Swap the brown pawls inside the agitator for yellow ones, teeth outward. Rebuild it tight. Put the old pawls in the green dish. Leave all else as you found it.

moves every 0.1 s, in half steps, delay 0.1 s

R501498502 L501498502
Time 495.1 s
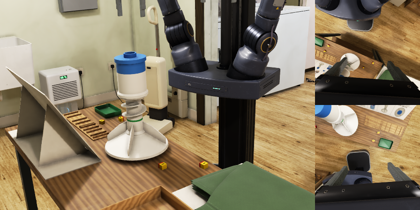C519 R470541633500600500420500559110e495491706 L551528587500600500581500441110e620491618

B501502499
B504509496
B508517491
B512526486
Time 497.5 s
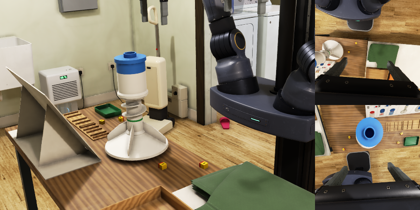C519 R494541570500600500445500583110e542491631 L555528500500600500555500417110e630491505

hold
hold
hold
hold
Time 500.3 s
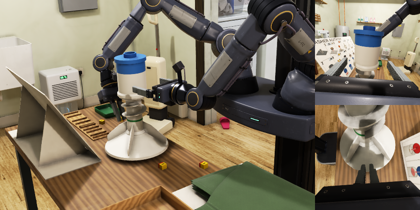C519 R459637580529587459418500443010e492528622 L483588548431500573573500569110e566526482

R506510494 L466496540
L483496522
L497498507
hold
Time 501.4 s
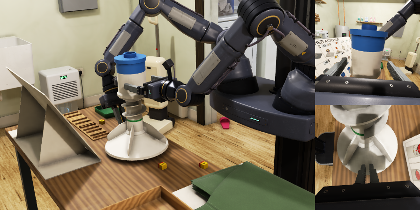C519 R460638579528587459418500443010e492528621 L479588554431500573573500569110e563528485

R502498499
hold
R502504499 L496498505
R500516500 L484498517
R499524498 L476498526
R499522498 L474496530
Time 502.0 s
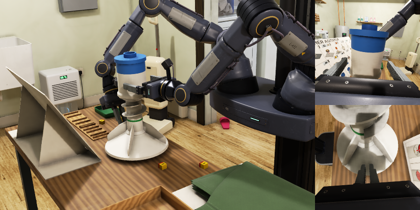C519 R459640579528587459418500443010e491531621 L476588556431500573573500569110e561529487

R502516499 L476496526
R503510501 L480498521
R503506501 L482498520
L484498519
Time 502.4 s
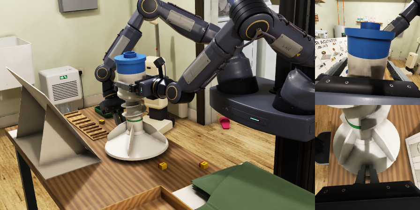C519 R459644579528587459418500443010e490533621 L471588561431500573573500569110e557531491

L489498516
hold
hold
L503498498500500500460
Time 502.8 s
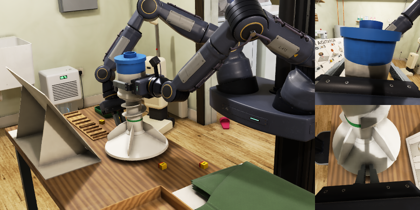C519 R459644579528587459418500443010e490533621 L468588564431500573573500569110e556532492

L502498499500500500460
L503498501500500500460
hold
L504498500500500500460
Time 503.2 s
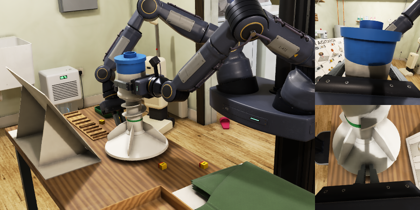C519 R459644579528587459418500443010e490533621 L468588564431500573573500569098e556532492

L504498500500500500490
L502498499500500500490
L502498499500500500490
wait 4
L504490500
L504480500
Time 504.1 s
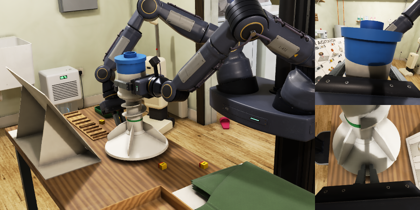C519 R459644579528587459418500443010e490533621 L468588564431501573573500569098e556531492

L503472501
L503472501
L503474501
L502476499
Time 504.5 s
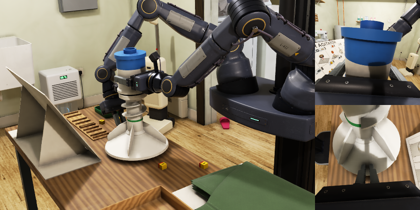C519 R459644579528587459418500443010e490533621 L468583564431501573573500569098e558528492

L502484499
hold
hold
R495470510 L504476500e507484508
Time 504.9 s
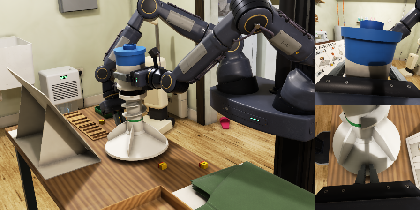C519 R459644579528587459418500443010e490533621 L468581564431501573573500569098e559527492

R487440522500502500534 L504454500
R483426527504520502500 L506442499
R478428525509540504500 L508446493
R473424526516564507500 L516456483501500502500
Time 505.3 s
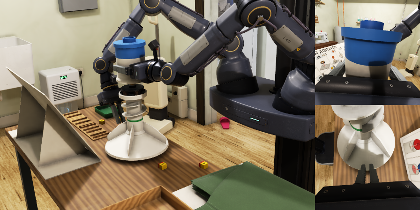C519 R456632583523588458412500452010e496523624 L468572564431501573573500569098e563520493

R472424531522584505500e567418483 L525470471
R473424533524594502500e567424468 L532482460500498500500
R474422534525596499500e563436462 L536488452500496500500
R475422536523596495500e557448456 L545494442501494502500
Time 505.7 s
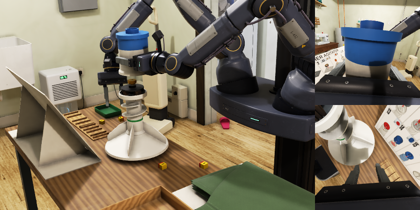C519 R449616590497594467401501512044e510506619 L473566557431500572572500569098e571516489

R480424536523596491500 L553498433500490500500
R481424535521596485500 L556498426500488500500
R486426532517594482500 L558496422500486500500
R495432522515594479500 L561498416500484500500
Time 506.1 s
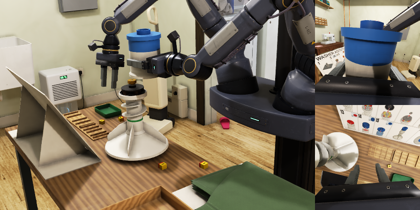C519 R445600598489599488433501574044e518500609 L484566542425500566566500575098e583510484

R503440510511596479500 L566498413500482500500
R514452492507596484500 L566500413500482500500
R520462479503596489500 L567498410500482500500
R528470462500598493500e520498453 L568498407501482502500
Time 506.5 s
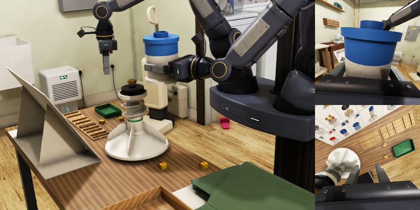C519 R446588598498600500497500600044e520500600 L498566524417501556556500583098e598505481

R536478452499600498500e530494449 L568498407501482502500
R545488440500600500500 L567500410500484500500
R550494432500598500500 L567498410500484500500
R552498428500598500500 L568498407500482500500
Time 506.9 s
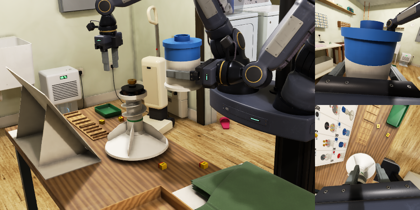C519 R454584587500600500565500576044e529498589 L512566504411500545545500589098e612502482

R552498428500600500500 L568500407500482500500
R551496429500598500500e548510433 L565500411500482500500
R550496428499600498500e552516428 L566498408498482501500
R551496429499598498500 L566498408498482501500
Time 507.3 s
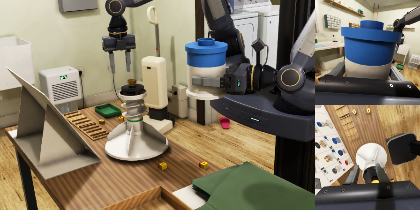C519 R464584571500600500599500513044e540500575 L526567484405500532532500595098e621500484

R548498436500592500500 L565498411500482500500
R530498461500556500500 L558498425500484500500
R512498488500520500500 L546498437500488500500
L533498454500490500500
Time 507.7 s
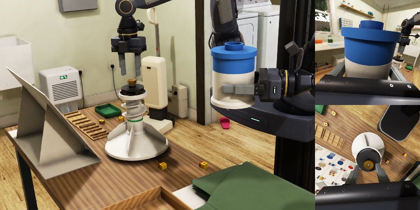C519 R472583560500600500592500461044e547503567 L540567466402500520520500598098e626500485

L523498469500492500500
L514498484
hold
hold
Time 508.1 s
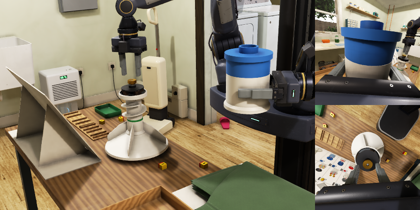C519 R472583560500600501592500461044e547503567 L544567460401500516516500599098e626500484

hold
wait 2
R500500504 L499498505
hold
R500500504 L499496505
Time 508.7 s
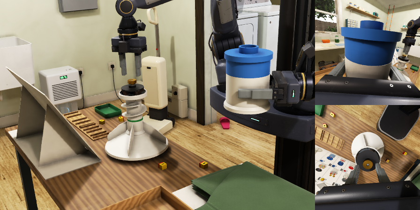C519 R472583560500600501592500461044e547503567 L544567460401500516516500599098e626500484

R500500504
hold
hold
R501506502
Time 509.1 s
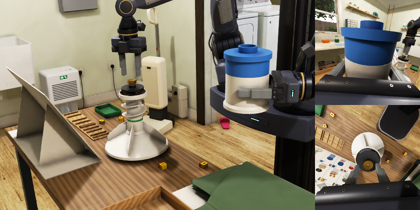C519 R472584560500600501592500461044e547503567 L543567461401500516516500599098e626500485

R503514501
R503518501
R503520501
R501522502
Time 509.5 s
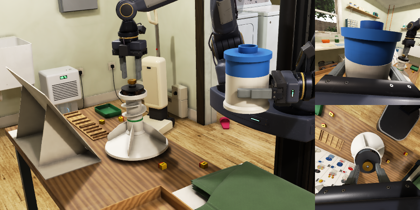C519 R472587560500600501592500461044e546504566 L543567461401500516516500599098e626500485

R502520503
R502514503
R501504502
hold
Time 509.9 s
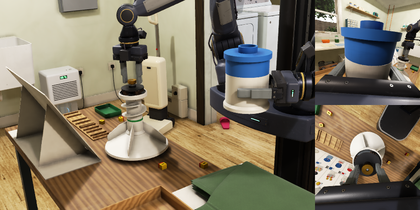C519 R472591560500600501592500461044e546504565 L543567461401500516516500599098e626500485

R501498502498500501460
R501500502500500500460
R500500504500500500460
hold
R501498502
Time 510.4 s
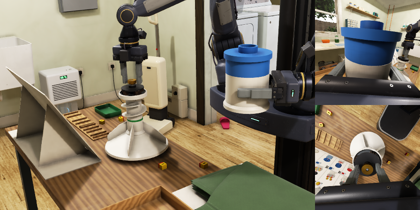C519 R472591560500600500592500461039e545504565 L543567460401500516516500599098e626500485

R501498502500500500469
hold
hold
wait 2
R501498502500454500500
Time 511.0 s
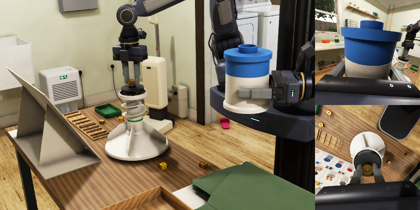C519 R472591560500600500592500461028e546504565 L543567461401500516516500599098e626500485

R501498502500408500500
R501498502499392498500e482478544
R502498503499390498500
R502498503499390498500 L501498502
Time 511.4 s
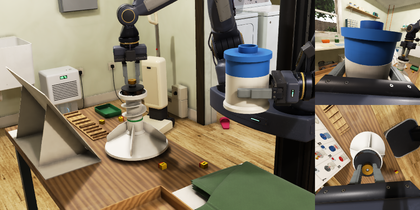C519 R472591560500600501595500533028e543500574 L543567461401500516516500599098e626500484

R502498503499388498500
R501498502499390498500
R501498502500390500500e481490538
R501498502500390500500
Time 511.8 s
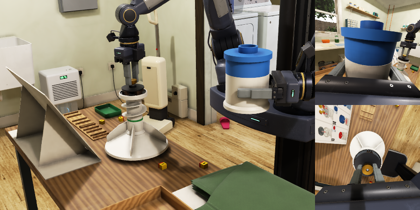C519 R472591560500600500539500592028e538496584 L543567461401500516516500599098e626500484

R502498503500388500500
R502498503499388498500
R502498503499390498500
R501498502500390500500e483500527
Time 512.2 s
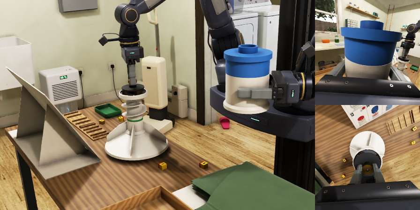C519 R472591560500600500459500591028e534495593 L543567461401500516516500599098e626500484

R501498502500388500500
R501498502500390500500
R501498502499388498500
R501498502499388498500
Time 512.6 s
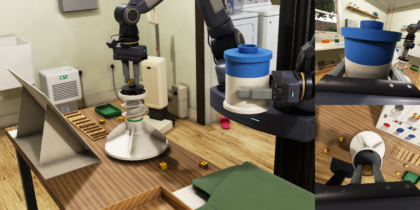C519 R472590560500600500405500531028e530495599 L543567460401500516516500599098e626500484

R502498503500388500500e486502520
R502498503500388500500
R502498503500388500500
R501498502499390498500
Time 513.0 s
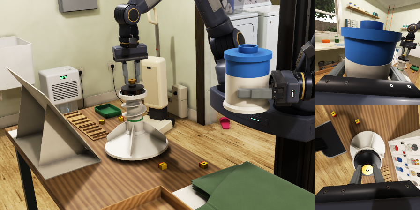C519 R472590560500600500413500452028e527496604 L543567460401500516516500599098e626500484

R501498502499386498500
R501498502500388500500
R501498502498390501500
R501498502498390501500e491504512
